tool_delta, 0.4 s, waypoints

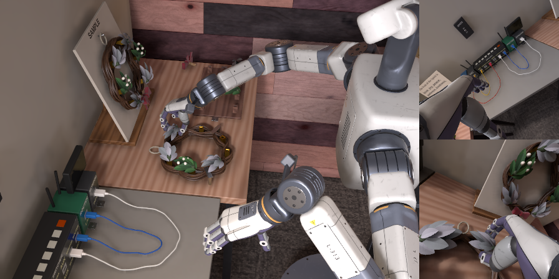R -105 1085 1282, -10 99 -5, -89 -7 44, 37, tips 16 23 124, 23 76 125, 7 74 124, -10 43 56, -22 42 51. L 69 857 646, 0 100 0, 99 0 -12, 96, tips 15 12 123, 21 -106 124, 4 -106 125, -13 -107 122, -28 -104 102. Base. Camera 1141, 1 66 75, 100 -1 0

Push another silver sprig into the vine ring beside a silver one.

R491496524502500501485t503533487i498483496m499481494r500500500l500500500 L502498500500500500500 B500500500
